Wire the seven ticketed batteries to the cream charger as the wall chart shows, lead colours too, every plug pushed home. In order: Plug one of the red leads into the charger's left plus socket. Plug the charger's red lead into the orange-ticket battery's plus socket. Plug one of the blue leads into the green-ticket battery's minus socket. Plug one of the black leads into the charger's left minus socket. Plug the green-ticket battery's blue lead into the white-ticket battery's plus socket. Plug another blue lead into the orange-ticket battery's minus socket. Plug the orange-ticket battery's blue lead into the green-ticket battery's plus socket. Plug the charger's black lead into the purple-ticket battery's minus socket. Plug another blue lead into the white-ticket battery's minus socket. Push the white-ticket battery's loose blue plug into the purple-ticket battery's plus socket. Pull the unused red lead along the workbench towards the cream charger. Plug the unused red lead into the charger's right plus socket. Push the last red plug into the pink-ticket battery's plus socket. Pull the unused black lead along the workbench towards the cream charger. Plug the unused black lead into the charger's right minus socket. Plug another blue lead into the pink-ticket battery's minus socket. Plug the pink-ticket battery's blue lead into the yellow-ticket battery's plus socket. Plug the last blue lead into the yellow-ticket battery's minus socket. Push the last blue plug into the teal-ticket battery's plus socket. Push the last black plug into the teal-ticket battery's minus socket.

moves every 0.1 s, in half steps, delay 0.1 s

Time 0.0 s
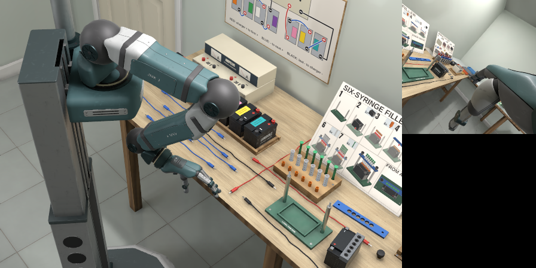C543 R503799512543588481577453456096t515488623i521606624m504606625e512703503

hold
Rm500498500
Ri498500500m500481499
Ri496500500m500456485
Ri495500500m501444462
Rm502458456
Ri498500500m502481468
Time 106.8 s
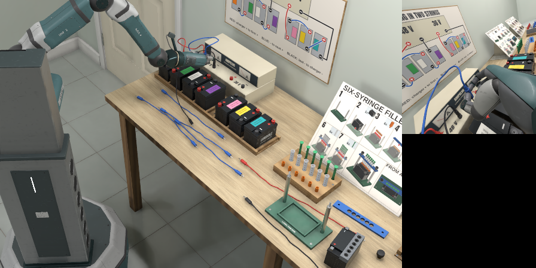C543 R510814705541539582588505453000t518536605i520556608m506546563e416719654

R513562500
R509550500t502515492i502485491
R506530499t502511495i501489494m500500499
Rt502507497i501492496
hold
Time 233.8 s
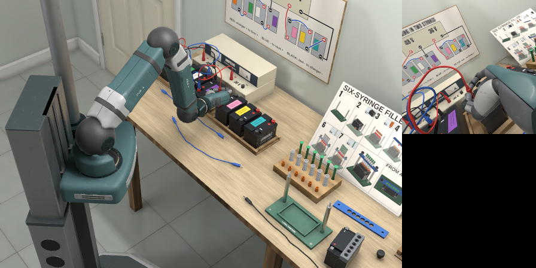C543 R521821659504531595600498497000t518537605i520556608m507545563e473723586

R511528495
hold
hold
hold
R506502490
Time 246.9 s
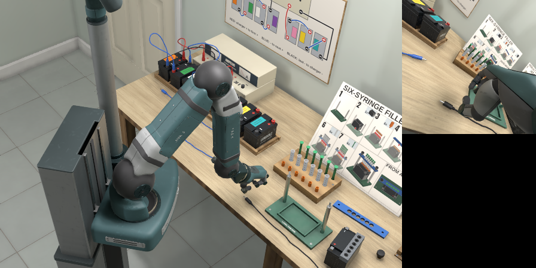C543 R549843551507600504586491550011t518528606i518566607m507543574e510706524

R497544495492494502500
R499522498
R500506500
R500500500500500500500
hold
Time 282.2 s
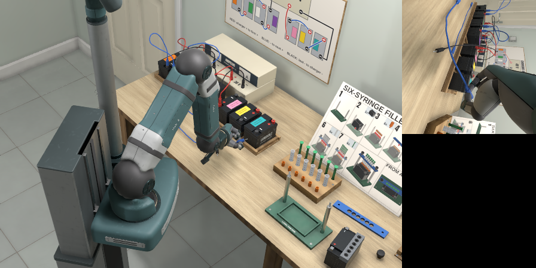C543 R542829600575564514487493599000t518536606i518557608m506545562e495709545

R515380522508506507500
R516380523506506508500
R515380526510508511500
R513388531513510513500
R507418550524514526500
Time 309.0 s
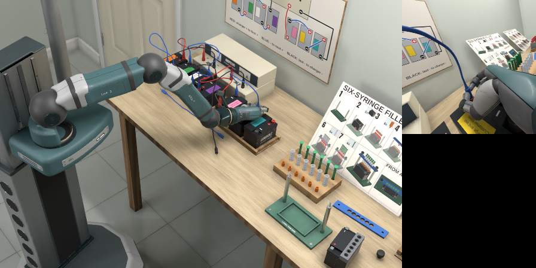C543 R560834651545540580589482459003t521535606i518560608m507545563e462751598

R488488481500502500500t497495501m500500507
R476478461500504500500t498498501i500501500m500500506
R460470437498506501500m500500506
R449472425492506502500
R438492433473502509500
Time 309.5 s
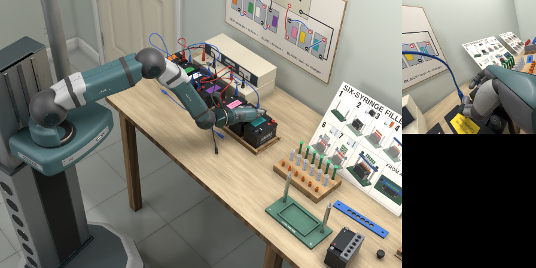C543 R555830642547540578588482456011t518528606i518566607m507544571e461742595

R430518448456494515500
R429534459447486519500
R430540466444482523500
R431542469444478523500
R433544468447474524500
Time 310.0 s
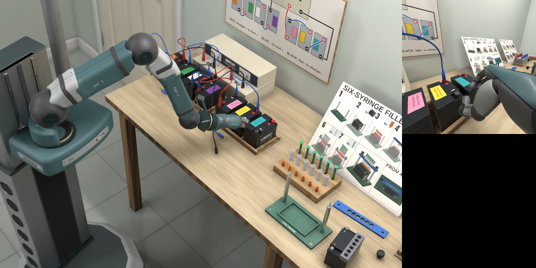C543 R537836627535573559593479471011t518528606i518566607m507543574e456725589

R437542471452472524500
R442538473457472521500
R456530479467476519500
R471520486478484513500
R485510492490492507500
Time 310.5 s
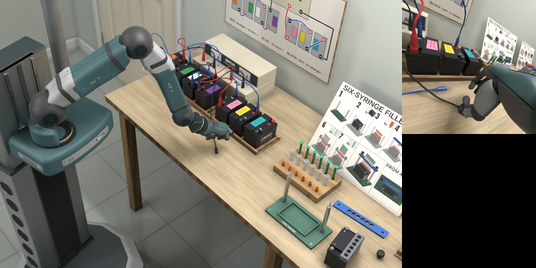C543 R520847618508596528600491501011t518528606i518566607m507543574e453720588

hold
R500500500
hold
Ri500500501
Rt513506503i499509505m499500506
Rt534522500i499534510m498510532
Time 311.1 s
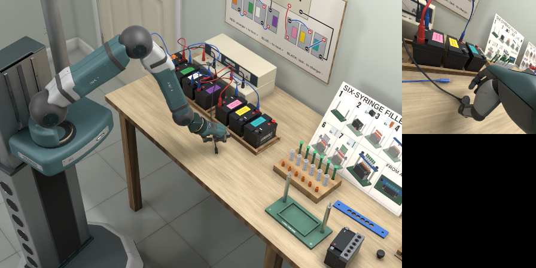C543 R518849616504597523600494505011t518529606i518566608m507543574e453719587

Rt545540490i503559501m497553551
Rt536553475i507560490m498597530
Rt510556467i508544480m500599496
Rt492541472i507521485
Rt487521487i504504497m501513492
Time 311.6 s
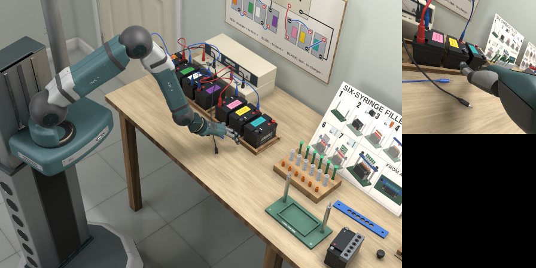C543 R518849616504597523600494505034t570591581i523638603m504642613e453719587

Rt494501502i499488511m500493505
Rt496486511i492459526m499458519
Rt489471514i491429525m500414501
Rt477459508i495422512m502409465
Rt469456496i500442500m503439450
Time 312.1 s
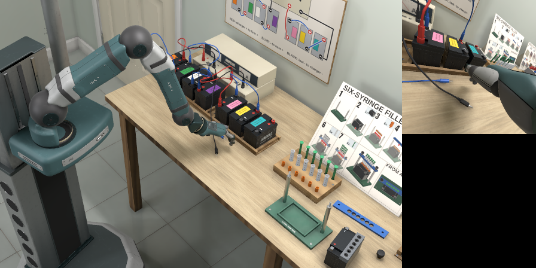C543 R518849616504597523600494505000t551584587i517589628m504582623e453719587

Rt477471494i501474496
Rt486483495
Rt493493497i500498499m500499496
R501502502
R513512509500498500500t498497498i500499500
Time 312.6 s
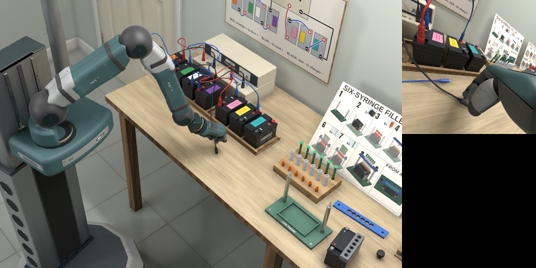C543 R518849616504597523600494505000t523546581i517549624m506543575e453719587

R523522515498498501500
R517526512
R503526505
R489520501500498500500
R479514502
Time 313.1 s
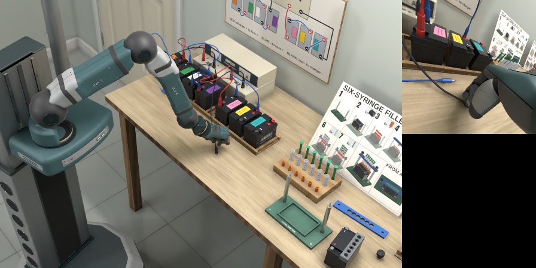C543 R521855619503597523600495506000t521544580i517548625m506543575e456725589

R468506503500498500500
R460502504500496500500
R458500505500496500500
R458500505500496500500
R458500510500496500500
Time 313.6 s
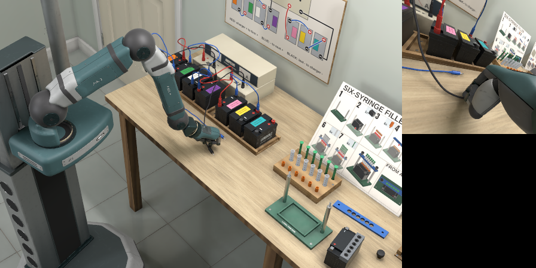C543 R511856620503597523599495510000t521544580i517548625m506543575e455724591

R459500511500494500500
R460500513500494500500
R461498515500494500500
R462486514500494500500
R470474512500496500500
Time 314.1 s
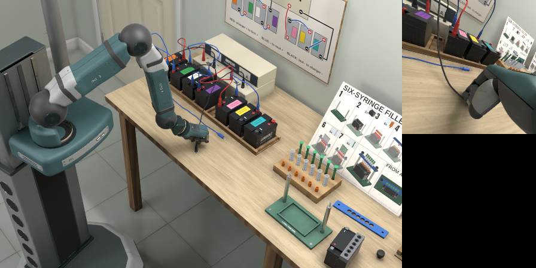C543 R500856623502597523599494515000t521544580i517548625m506543575e452722594

R483462506
R493458504
R497472504
hold
R501500502500500500500
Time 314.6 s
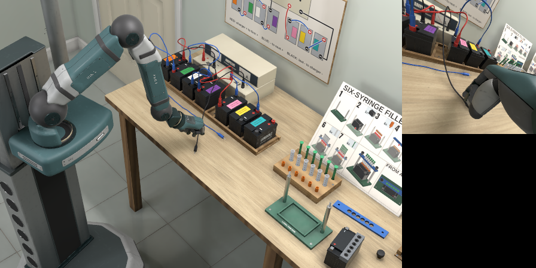C543 R497847624501597523598495516000t521544580i517548625m506543575e447714593

hold
R503500501
R524500513
R551502526
R576506541500498500500
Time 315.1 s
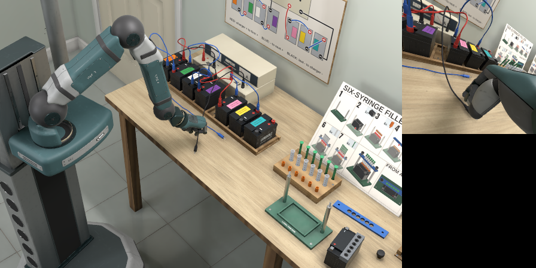C543 R501847626501597523598495516000t521544580i517548625m506543575e447714593

R592508551
R591512549
R575518539
R544524521
R514528506
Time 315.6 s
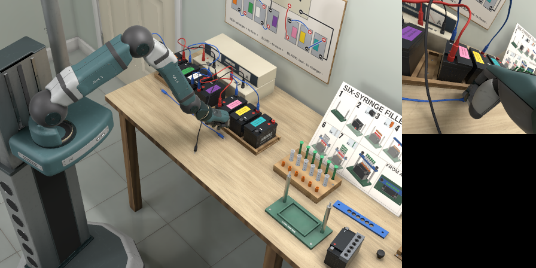C543 R522851638501597523598495518000t521544580i517548625m506543575e453725597

R495524494
R484516486
R475508477
R468500471500502500500
R463486460500504500500
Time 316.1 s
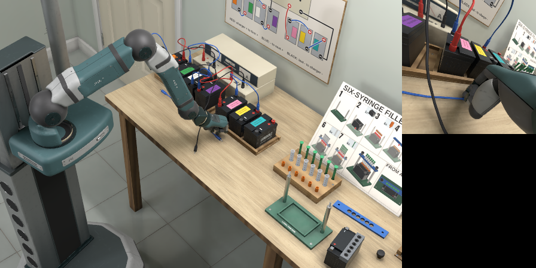C543 R519856635501597523598494517000t521544580i517548625m506543575e455729598

R461470452500506500500
R464466455500506500500
R473470464
R486484480498502501500
hold
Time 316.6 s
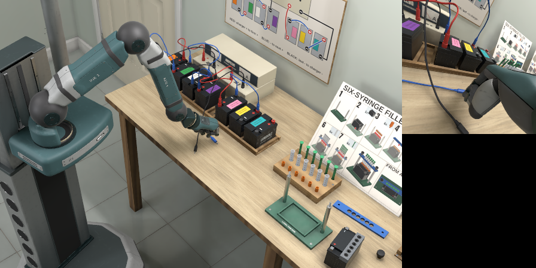C543 R510849624503597523599494513000t521544580i517548625m506543575e451719592

hold
hold
hold
hold
hold
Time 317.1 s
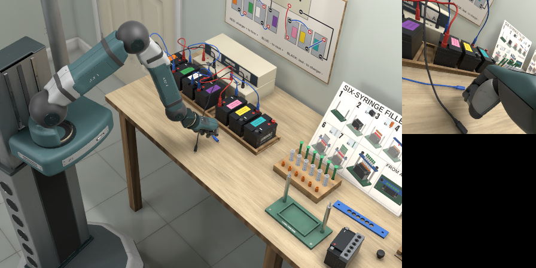C543 R510849624503597523599494513000t521544580i517548625m506543575e451718592

hold
Rt500500501i500501500
Rt499501510i498512503
Rt497488533i497532504
Rt495462542i498546501
Rt495449532i500541497
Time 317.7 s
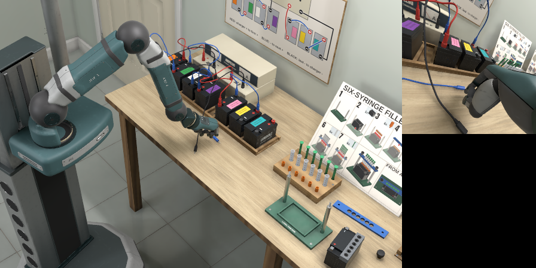C543 R510849624502597523599494513000t520541601i515567629m506543575e451718592

Rt497456513i501532495
Rt498475500
Rt500489498i500510497
Rt500496499
hold
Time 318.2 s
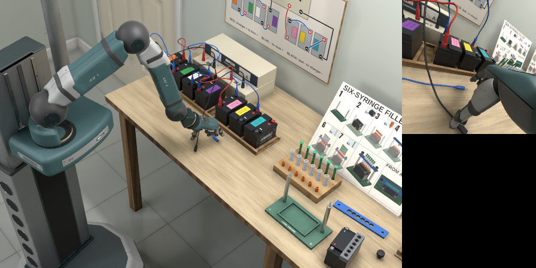C543 R510849624502597523599494513070t515489623i516604624m506543575e451718592

hold
Rt500508501i500491501
Rt500511501i500487501
Rt500513501i500487501
Rt500511497i500488491
Rt500511491i500488485
Rt500513483i500489483
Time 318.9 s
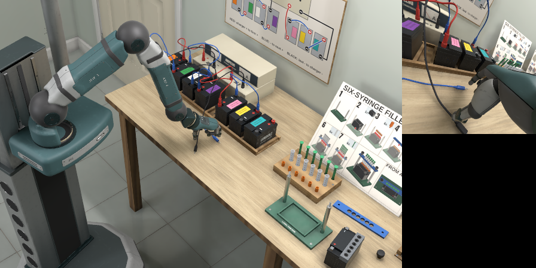C543 R510849624502597523599494513049t516502624i516588624m506543575e451718592

Rt500510485i501491489
Rt500511490i501490496
Rt501511496i502489499
Rt501510499i500495500
Rt501508499i500495500
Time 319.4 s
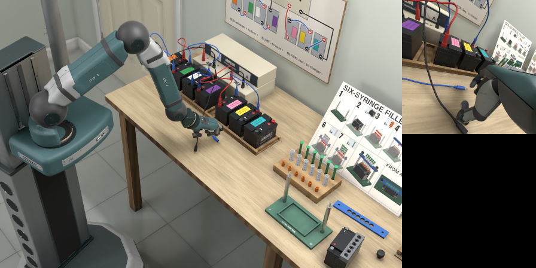C543 R510849624502597523599494513022t516520607i517570608m506543575e451718592

Rt500499499i500498499m500500499
Rt499494500i500499500m500501500
Rt500500501i500499500
hold
Rt501504500
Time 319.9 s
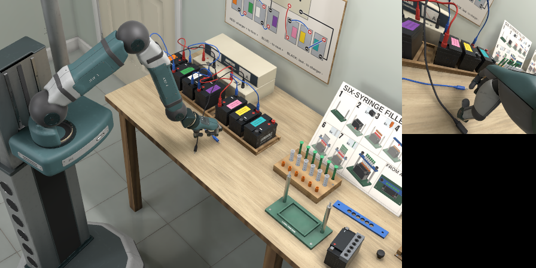C543 R510849624502597523599494513018t516522606i517567607m506544574e451718592

Ri500499500
Rt500506497i501493497m500500498
Rt500500499i500499500m500499500
Rt500500501i500501500
Rt500499501m500500501
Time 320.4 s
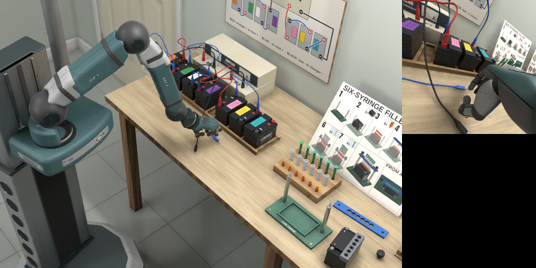C543 R510849624502597523599494513010t517529605i518563607m506543574e451718592

hold
Ri500501501
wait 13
R503498501497498499500
R513492505492490497500
R526488512484480495500
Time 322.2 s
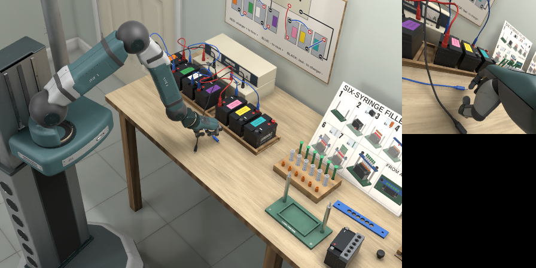C543 R511848624503598522599494515012t517528606i518566608m506544574e451718592

R537486515474470493500
R539492516470462493500
R531510514469462491500
R518528509473464491500
R505532506479472493500
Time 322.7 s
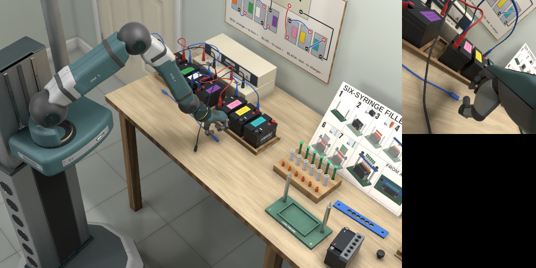C543 R520848627507600498589495546012t517528606i518566608m506544574e451720593

R499526503487482495500
R500512500
R500504500
R500500500500500500500
hold
R498504501t500501500i500499499
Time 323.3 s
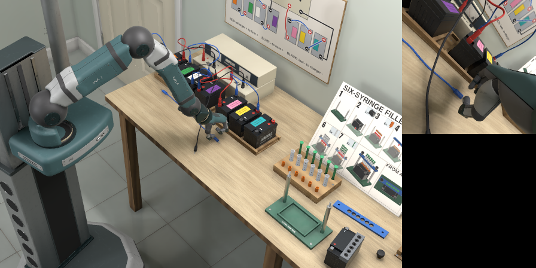C543 R520853628510599491583497556012t517528606i518566608m506544574e453725595

R495522507500498500500t500503499i500497498m500500499
R493536512500496500500t500501500i500499500m499500500
R494538510t500502500i500498500m500500499
R496530504t500503501i500496501m500500501
R498516501
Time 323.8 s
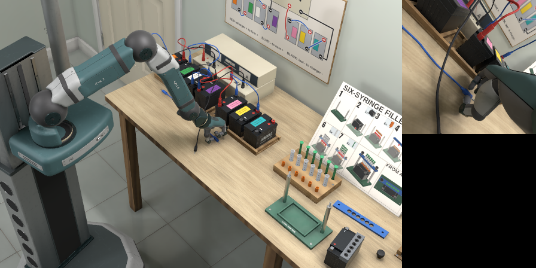C543 R519860629510599491582497558009t517530606i518564607m506544574e455730597

Rt501503500i501495500
Rt501503500i501495500
hold
R497504499t500502501i500496501
Rt500499500i500499500
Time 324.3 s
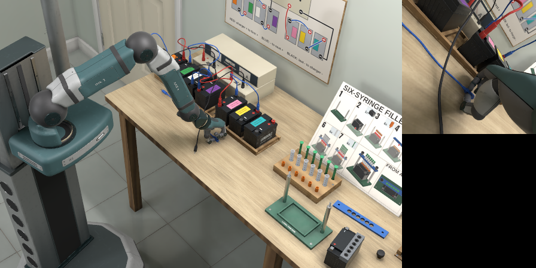C543 R519861630511599491582496558002t517534606i519558607m506544574e456731598

Rt500501498i500498498m500500498
Rt501504497i501496497m500500497
Rt501504498m500500497
Rt501504499i501496499m500500497
Ri501495499m500500497
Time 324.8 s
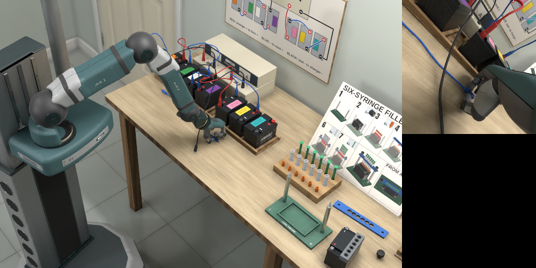C543 R519861630511599491582496558001t518535605i519557606m506544572e456731598

Rm500500497
Rt500505498m500500497
hold
Ri500495498m500500497
R499504498496496497500
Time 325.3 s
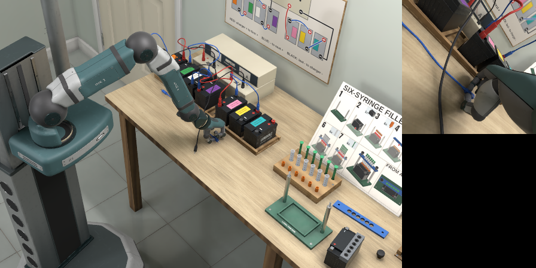C543 R519861630511599491582496557000t517535605i519557607m506544567e456731598

R499502498490484494500t501505498m500500497
R497502499483474488500
R498502501479466479500
R497502499474460475500m500501498
R497502499473458469500
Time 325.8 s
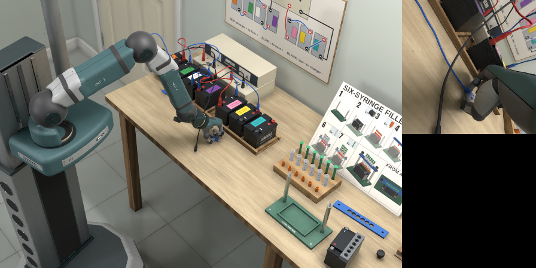C543 R519861630526595482567496574000t518535605i519557607m506544564e455731598

R497502499474462466500
R497504499479466466500
R497504499481472467500
R497504499486480471500
R499504498490486480500
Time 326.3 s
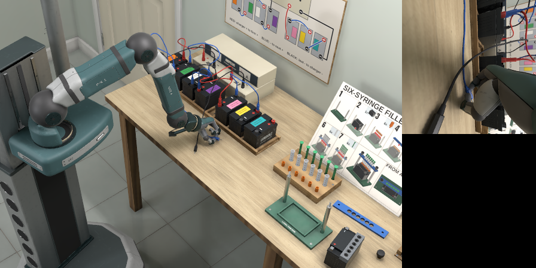C543 R520860630560577478539496592001t518535605i519557607m506545563e455734601

R499504498495492489500
hold
hold
hold
hold
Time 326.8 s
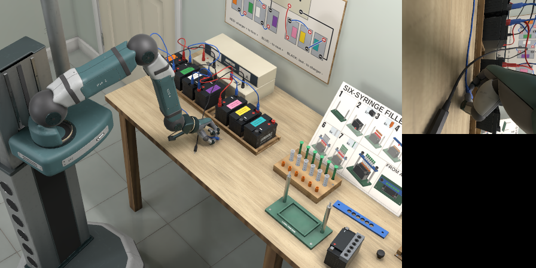C543 R520860630566572478535496594001t518535605i518557607m506545563e456736601

hold
Rt500506498i501492496m500500501
R501500497t501512495i502488493
R501476497500500500500t502516492i504484490
R503448492500502500500
R516432465500508500500t503516492i499484490
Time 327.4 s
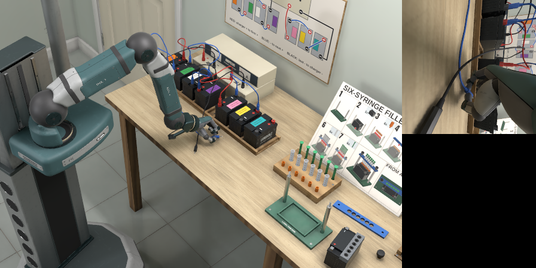C543 R521856630566572478535496594000t516536605i522556607m506545563e455734601

R533430435500514500500t503514493i502485490m500500499
R543442412500518500500t503510496i503488493
R551454399500522500500t502507497i502491495m500501499
R553454396500522500500t502506497i502492495
R551448395502522499500t502509496i502490494
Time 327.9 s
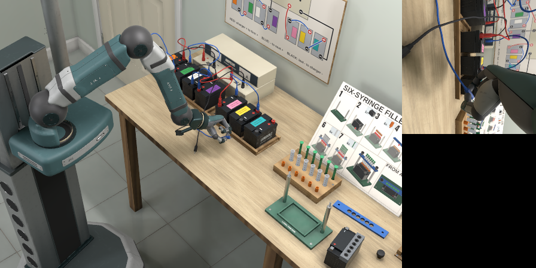C543 R531840609562572468549496587000t517535606i519556608m506545562e453721589

R545434402504522500500t502511495i502488493
R538418410506522499500t502512494i502488492
R529404423509520500500t502513493i503486491
R523396433511520499500t502515492i502485490
R518390437511520499500i501484489
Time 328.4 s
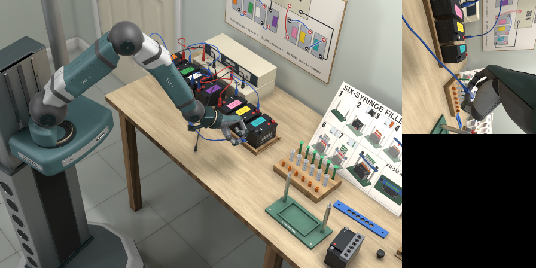C543 R541818586555574461566491575000t518535606i520556608m506546562e448708575

R517388440513520498500
R516388443513520498500t502514493i502486491
R515390446515520499500t502510495i502489493
R507408456526524498500
R496438473539530494500
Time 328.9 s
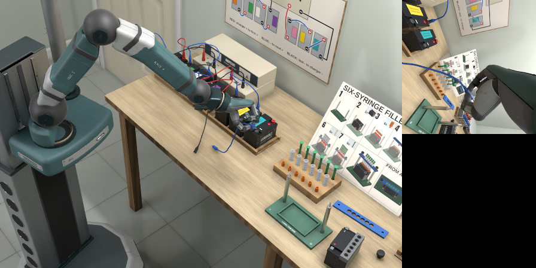C543 R546788571548579462579480559000t518535606i518556608m506546562e433695568

R480494505550530493500
R468548534558528491500
R460580551561526492500t502513494i503487492
R459592556562522494500t502514493i503486491
R459594561564520493500t502516492i504485489
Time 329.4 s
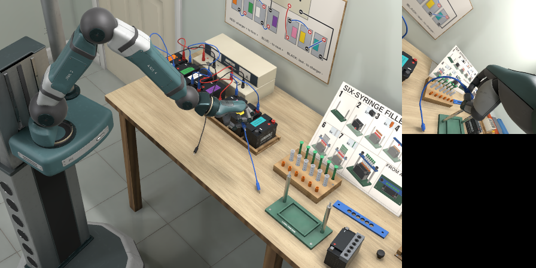C543 R538796579546588495588455519000t518535606i519556608m506546562e431693567

R460592564564518495500t502517491i504484488
R471580572565516497500
R486568580566512499500t502516491
R507548590567508500500
R523532600568506502500
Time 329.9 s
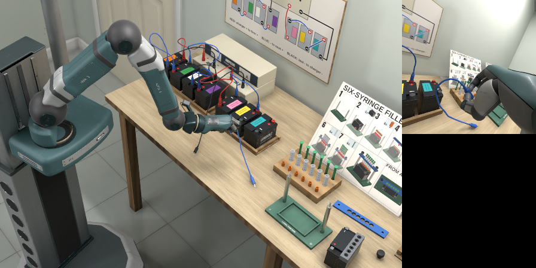C543 R531817600550577540586456476000t518536606i519556608m506546562e447707575

R535518608564504504500
R541510611563502505500
R544512608559500507500
R541520596554500509500
R526532561535500507500
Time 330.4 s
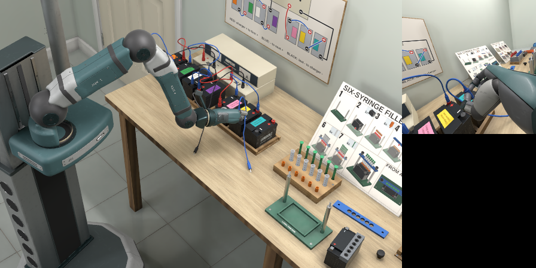C543 R541821630548545575587482455000t518536606i519556608m506546562e455724588

R510540524514500502500
R502526504504500500500
R500508500t501512494i503487491
Rt500508497i502490494m500500499
Rt501506498i502492495
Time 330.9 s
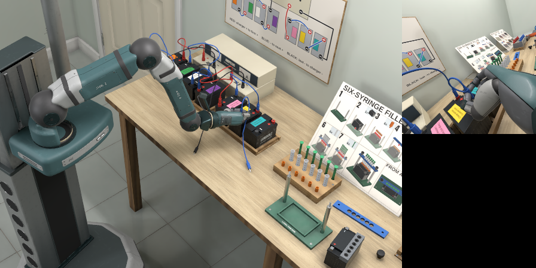C543 R543827636547537580588490453000t518535606i519556608m506546562e459733593

R499500498502500499500m500499500
R499504498509502496500t501507497
R499508498514502493500
R501508497518502491500
R501508497518502491500
